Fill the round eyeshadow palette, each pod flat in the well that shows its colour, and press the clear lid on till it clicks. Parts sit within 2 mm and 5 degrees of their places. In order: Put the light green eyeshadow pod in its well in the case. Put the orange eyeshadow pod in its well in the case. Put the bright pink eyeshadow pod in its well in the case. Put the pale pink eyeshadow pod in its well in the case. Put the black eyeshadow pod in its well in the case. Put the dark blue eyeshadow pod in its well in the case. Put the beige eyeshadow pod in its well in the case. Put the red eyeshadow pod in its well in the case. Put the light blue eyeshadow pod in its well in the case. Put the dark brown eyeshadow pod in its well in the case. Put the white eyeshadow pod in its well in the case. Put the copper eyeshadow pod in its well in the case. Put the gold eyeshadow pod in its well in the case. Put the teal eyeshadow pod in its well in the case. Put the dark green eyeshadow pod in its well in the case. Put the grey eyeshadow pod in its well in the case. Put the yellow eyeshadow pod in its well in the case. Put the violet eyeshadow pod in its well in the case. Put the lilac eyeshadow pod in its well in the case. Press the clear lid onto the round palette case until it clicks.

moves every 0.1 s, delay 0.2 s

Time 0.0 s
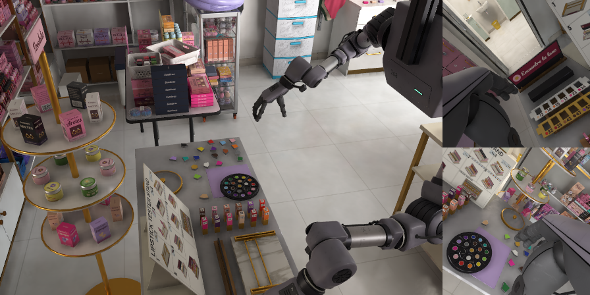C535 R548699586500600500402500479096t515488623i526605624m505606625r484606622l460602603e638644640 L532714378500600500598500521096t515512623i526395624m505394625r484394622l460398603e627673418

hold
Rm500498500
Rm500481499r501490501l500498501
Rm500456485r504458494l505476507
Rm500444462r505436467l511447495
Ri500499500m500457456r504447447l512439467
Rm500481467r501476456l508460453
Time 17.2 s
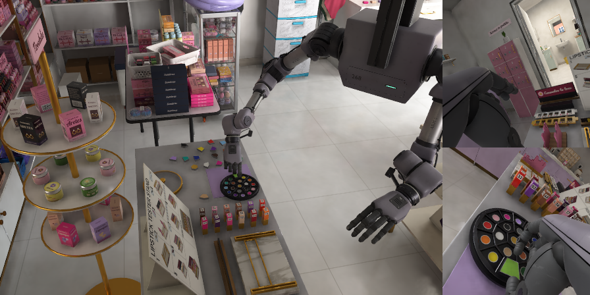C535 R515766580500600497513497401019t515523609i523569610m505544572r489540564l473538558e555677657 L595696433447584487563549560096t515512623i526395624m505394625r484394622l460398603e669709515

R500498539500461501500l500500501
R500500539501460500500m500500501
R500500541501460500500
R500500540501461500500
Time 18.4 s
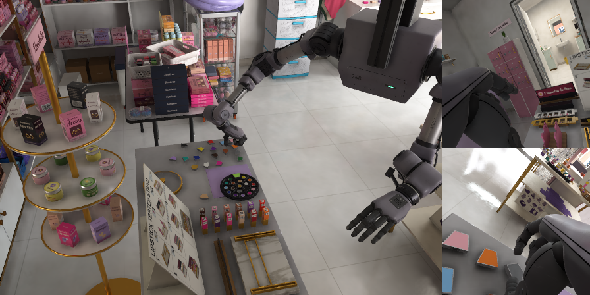C535 R514767629500600498598501520018t516523609i523569610m505543574r489540566l473538559e548674655 L594696433447584487563549560096t515512623i526395624m505394625r484394622l460398603e669709515

R500504503501497500500
hold
hold
R500501500500500500500
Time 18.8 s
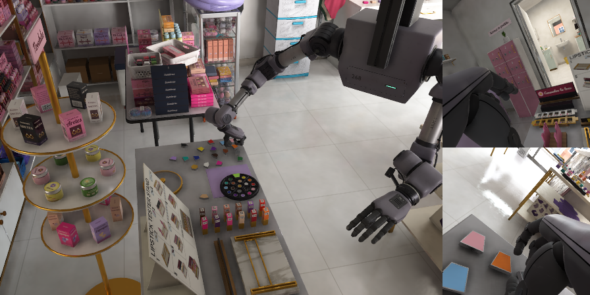C535 R514769632499600500596501526018t516523609i523569610m505543574r489540566l473538559e550677654 L594696433447584487563549560096t515512623i526395624m505394625r484394622l460398603e669709515

hold
hold
R503505507
R504509512501500499500
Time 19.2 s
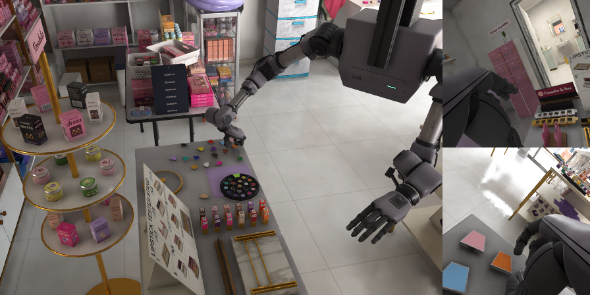C535 R514769632499600500596501526018t516523609i523569610m505543574r489540566l473538559e550677654 L594696433447584487563549560096t515512623i526395624m505394625r484394622l460398603e669709515

R506510511
R505508505
R505506503
R504505502t500502500i500498500
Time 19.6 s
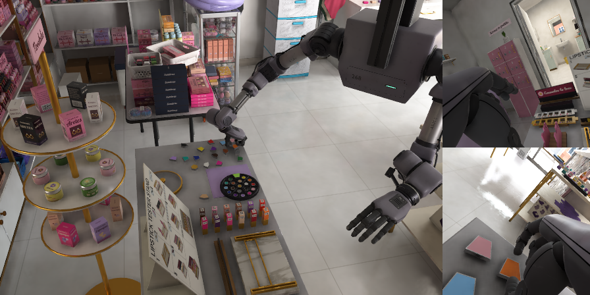C535 R517773636500600500596499526018t516523609i523569610m505543574r489540566l473538559e552679653 L594696433447584487563549560096t515512623i526395624m505394625r484394622l460398603e669709515

R502504501t500505500i500495500
hold
R500501500i500495500
Ri500495500
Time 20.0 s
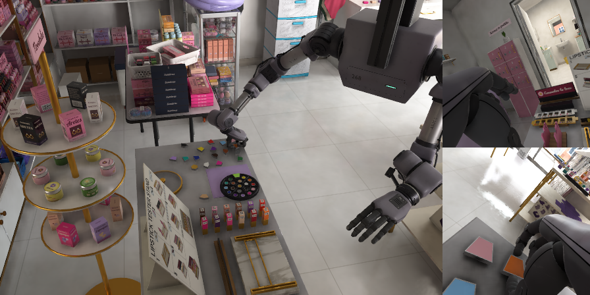C535 R518775636500600500596499526013t516527609i523566610m505543574r489540566l473538559e553680653 L595696433447584487563549560096t515512623i526395624m505394625r484394622l460398603e669709515

Rt500498499i500499499
Rt501501498i500497498m500500498r500500499l500500499
R500498500t501504498i500496497m500500497r500500497l500500497
R500488499500501500500m500500497
R500478496500506500500t500506499i499495499m500500497r500500497
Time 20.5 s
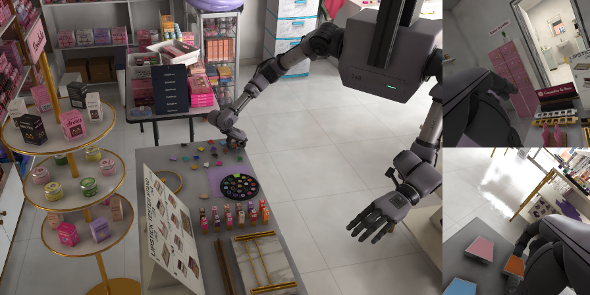C535 R518775636500600500596500526012t516527608i522563609m505543573r489540565l473538558e553680653 L595696433447584487563549560096t515512623i526395624m505394625r484394622l460398603e669709515

R501476485500519500500m500500497r500500497l500500498
R504481474499532500500m500500497l500500498
R505489468499539500500i500494498m500500497r500500497l500500498
R505495467499541499500t501506498i499493497m500500497r500501497l500500498
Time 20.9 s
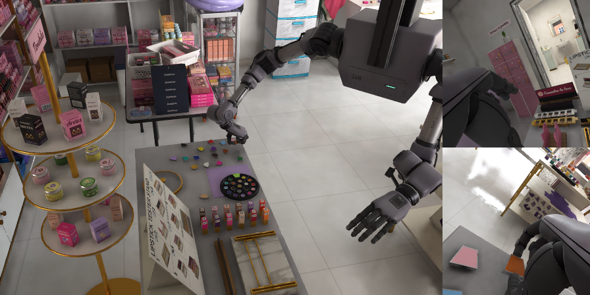C535 R518766630499600501600501501011t515527608i522563610m505543569r489540561l473538555e547668659 L594696433447584487563550560096t515512623i526395624m505394625r484394622l460398603e669709515

R505499468499541499500
R504500468499541500500m500500497r500501497l500501498
R504500468499541500500
R504500468499541500500
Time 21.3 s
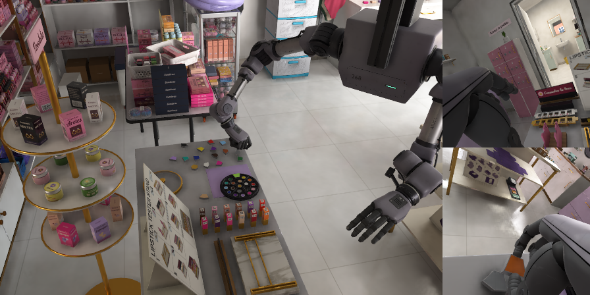C535 R521765616500600501583501444010t515528608i522562610m505544566r488541558l473538553e544660661 L594696433447584487563549560096t515512623i526395624m505394625r484394622l460398603e669709515

R505500468499542500500m500501498r500501499l500501499
R505500470499541501500
R504500474499536501500
R504500476498531500500r500501500l500501499
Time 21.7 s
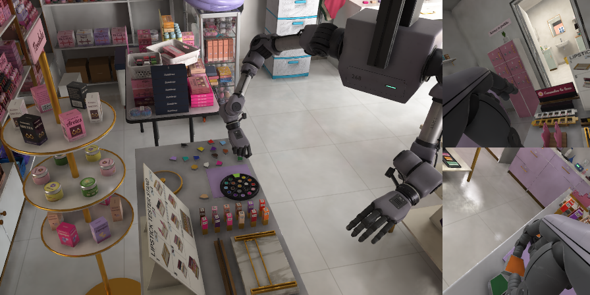C535 R522765603500600501537501407011t515528608i522562610m505544563r488542556l472539552e544654664 L594696433447584487563550560096t515512623i526395624m505394625r484394622l460398603e669709515

R504500478498528500500
R505500477499528501500
R505500477499528501500
R504499477499529501500
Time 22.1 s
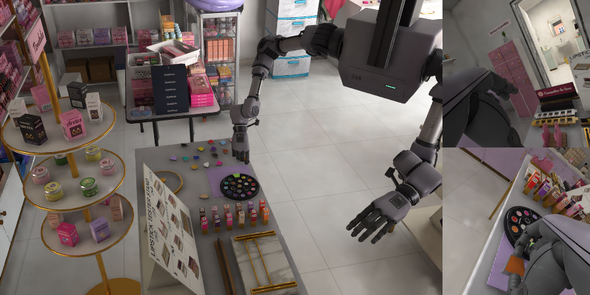C535 R524765594501600501495501400011t515528608i522562610m505545563r488543556l472540551e557663669 L594696433447584487563550560096t515512623i526395624m505394625r484394622l460398603e669709515

R504499474499533501500
R505500471499538501500
R506502468500541501500
R505504469500539501500
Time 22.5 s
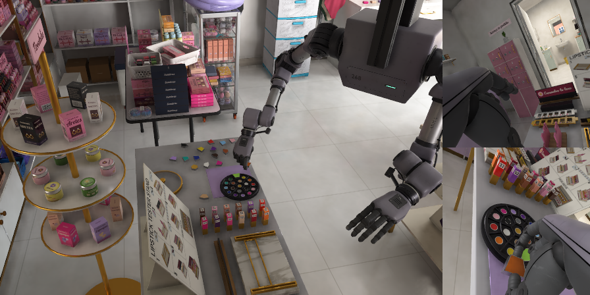C535 R527765582501600499443500418011t515528608i522562610m505545563r488543556l472540551e582683664 L595696433447584487563549560096t515512623i526395624m505394625r484394622l460398603e669709515

R504506475500532501500
R503508484500521501500
R501506492500512501500
R501504496
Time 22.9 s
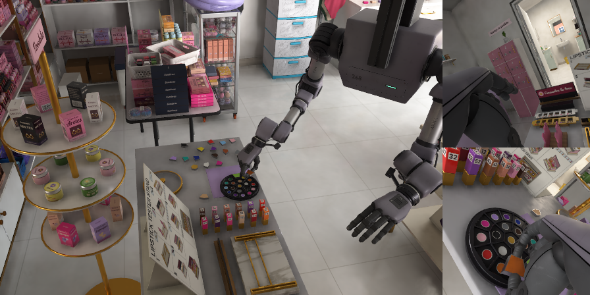C535 R528767573500600499416500446011t515528608i522562610m505545563r488543556l472540551e602699645 L595696433447584486563550560096t515512623i526395624m505394625r484394622l460398603e669709515

R500501499501501501500
hold
hold
R500507500499503500500
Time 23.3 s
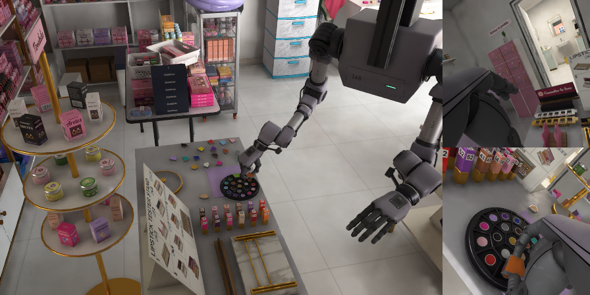C535 R528768572499600500414499449011t515528608i522562610m505545563r488543556l472540551e604701642 L594696433447584487563549560096t515512623i526395624m505394625r484394622l460398603e669709515

R500512501498505501500t502504499i500495498
R501510500498504501500t501501500i500498500
R500504500t500499500i500501500
hold
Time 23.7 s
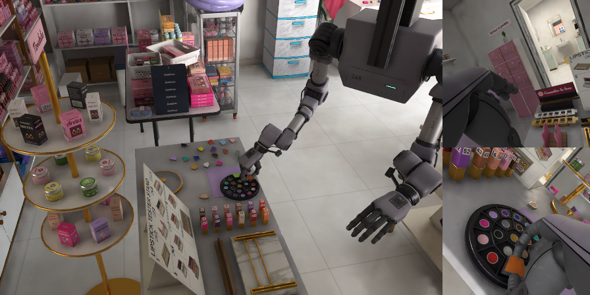C535 R529771572498600498412498453011t515527608i522562610m505545563r488543556l472540551e605701641 L595696433447584487563549560096t515512623i526395624m505394625r484394622l460398603e669709515

Ri500501499
Rt500499500i500501500
Rt500497500i500503500
Rt500497500
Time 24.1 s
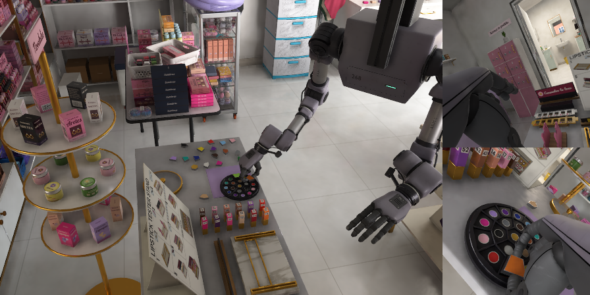C535 R528771572498600498411497454014t515526608i522565610m505545563r488543556l472540551e605701640 L595696433447584487563549560096t515512623i526395624m505394625r484394622l460398603e669709515

Rm500500501r500499501l500500501
R500498501i500502500m500499505r500498505l500499504
R497489504500503500500i500503500m500498507r500497507
R492481510500508500500m500499507r500498507l500499504
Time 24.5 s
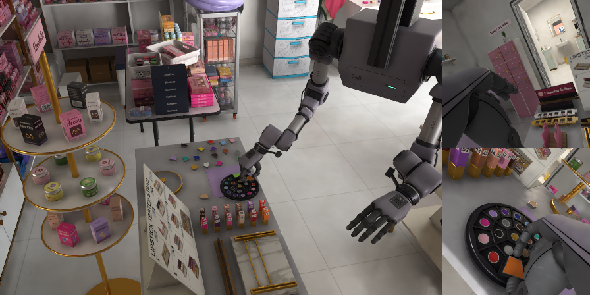C535 R528771572498600498411497454017t515523608i523567610m505544564r488542557l472540552e605701641 L595696433447584487563549560096t515512623i526395624m505394625r484394622l460398603e669709515

R479483523501519499500m500500506r500499505l500499504
R468490536501529499500m500501504r500500503l500499504
R460496544500535499500m500501503r500500502l500499503
R458500547500538499500l500499502
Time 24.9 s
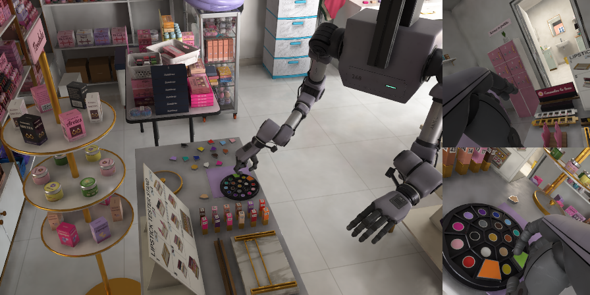C535 R518765584499600498401499484018t515523608i523570610m505543573r489540565l473538558e598698647 L594696433447584487563549560096t515512623i526395624m505394625r484394622l460398603e669709515

R458502546501538499500t501500500m500500501
R463504540501534500500
R473508529501525500500
R486511517501514500500
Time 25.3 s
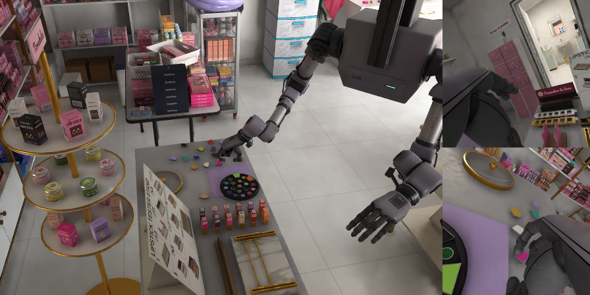C535 R503766600500600498405500531019t515523608i523570610m505544574r489540566l473537559e581694651 L594696433447584487563550560096t515512623i526395624m505394625r484394622l460398603e669709515

R494509507501507500500
R497505503501503500500
hold
R500500501
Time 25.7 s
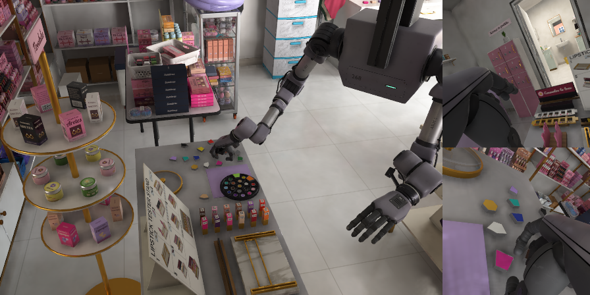C535 R499769605500600499410500543019t516523608i523570610m505544574r489540566l473537559e578695649 L595696433447584487563549560096t515512623i526395624m505394625r484394622l460398603e669709515

hold
hold
R494507496500501500500
R489514493501501500500
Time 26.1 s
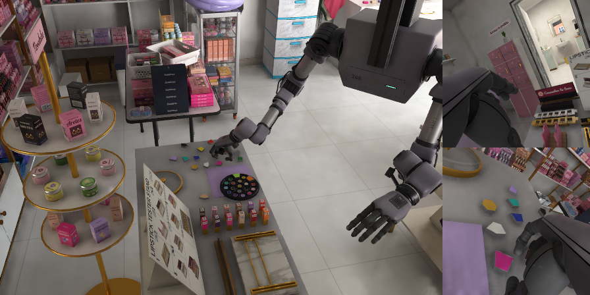C535 R499769605500600500410500544019t516523608i523570610m505544574r489540566l473537559e578695649 L594696433447584487563549560096t515512623i526395624m505394625r484394622l460398603e669709515

R494514492
R501509496t500502500i500498499
R503506501t500505500i500494499
hold
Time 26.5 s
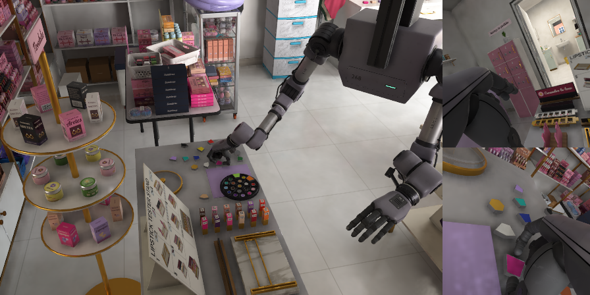C535 R497774603500600500410500544018t516523608i523569610m505544574r489540566l473537559e578699642 L594696433447584487563550560096t515512623i526395624m505394625r484394622l460398603e669709515

R500500499i500495500
Ri500496500
Rt500499499i500499499
Rt500501498i500497498m500500497r500500498l500500498
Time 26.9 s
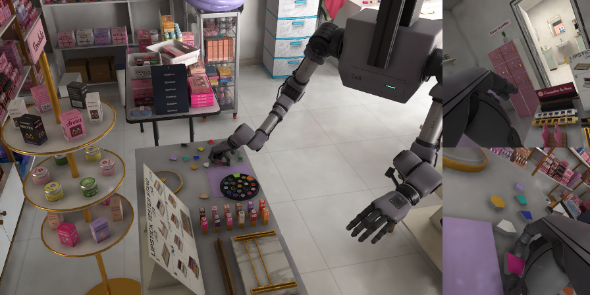C535 R497775603500600500410500544012t516527609i522564610m505544574r489540566l473537559e579700642 L594696433447584487563549560096t515512623i526395624m505394625r484394622l460398603e669709515

R500499500t501504498i500496498r500500497
R500489499500498500500m500500497l500500497
R502478497500494500500t501505499i500495499m500500497r500500497
R507477488500482500500t500505499i499494498m500500497r500500497l500500498
R513481478500469500500m500500497l500500498
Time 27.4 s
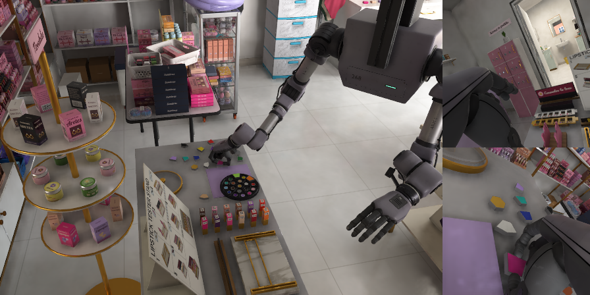C535 R497771602499600500409499542011t516527607i522563609m505544571r489540563l473537557e578697645 L595696433447584487563549560096t515512623i526395624m505394625r484394622l460398603e669709515

R516489472500462499500t500506499m500500497r500500497l500500498
R516495471500459499500t501506499m500500497l500500498
R515499471499459500500
R516500471499459500500m500500497r500501498l500501498
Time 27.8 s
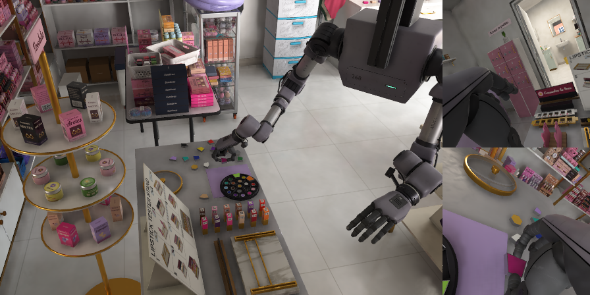C535 R503765593500600501400500498011t515527608i522562609m505544567r489540559l473537555e580693652 L595696433447584487563549560096t515512623i526395624m505394625r484394622l460398603e669709515

R516500471499459500500
R516500470499459500500
R516500471499459500500m500501498r500501499l500501499
R516499470499458500500
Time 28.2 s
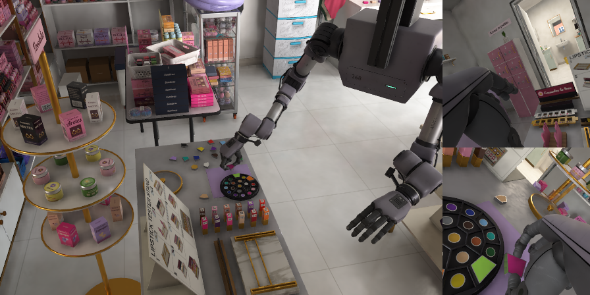C535 R509765581499600501419500442011t515527608i522562609m505544564r488541557l473538553e580692654 L595696433447584487563549560096t515512623i526395624m505394625r484394622l460398603e669709515

R515499470500460499500
R516500470500460499500r500501499l500501499
R517500470499459499500
R517500470499459499500
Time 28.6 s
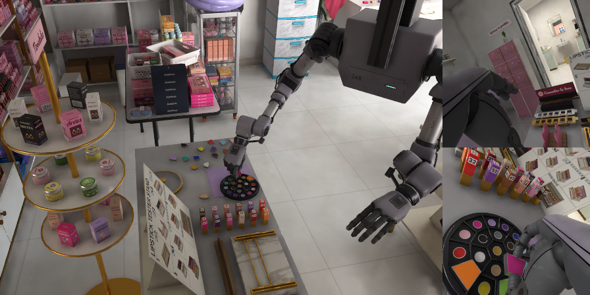C535 R517765566499600501473500404011t515527608i522562609m505545562r488542556l472539552e573694649 L594696433447584487563549560096t515512623i526395624m505394625r484394622l460398603e669709515

R517500469500459499500
R516502471500461499500
R513505477500469499500
R509508485500479499500
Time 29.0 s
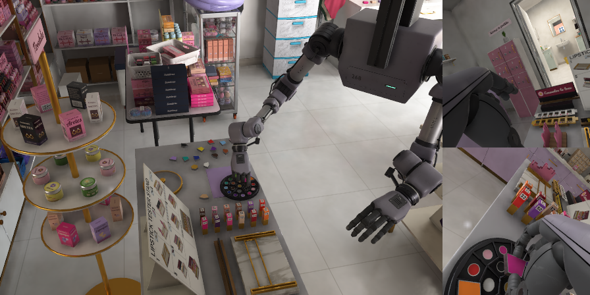C535 R524765556499600500525500403011t515527608i522562609m505545562r488543556l472540551e568700635 L594696433447584486563550560096t515512623i526395624m505394625r484394622l460398603e669709515

R505507492500489499500
R502503496500495499500
hold
hold
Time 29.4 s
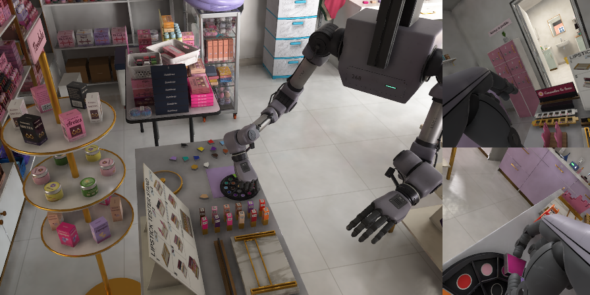C535 R527768550500600499551500414011t515527608i522562609m505545562r488543556l472540551e568703625 L595696433447584487563549560096t515512623i526395624m505394625r484394622l460398603e669709515

hold
R500507500500502499500
R499513500500504499500t501504498i499495498
R500511499t501501500i500498500
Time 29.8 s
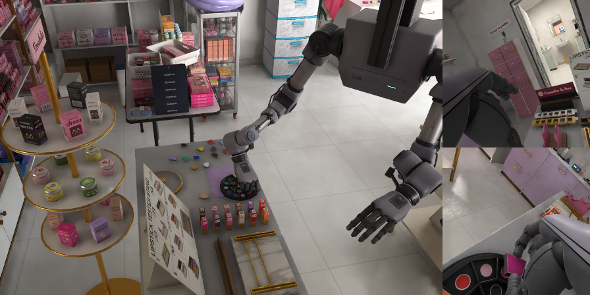C535 R527768550500600499551499414011t515527608i522562609m505545562r488543556l472540551e568704625 L595696433447584487563549560096t515512623i526395624m505394625r484394622l460398603e669709515

R500504500t500499500i500501500
hold
Rt500499500
Rt500499500i500501500
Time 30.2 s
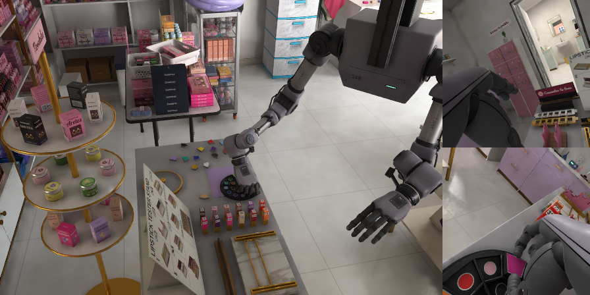C535 R527771550501600499548499412013t515526609i522563610m505545562r488543556l472540551e569704624 L595696433447584487563549560096t515512623i526395624m505394625r484394622l460398603e669709515

Rt500497500i500502500
Ri500503500
Rt500499500m500499502r500499502l500499501
R500499500i500503500m500499506r500499505l500499504
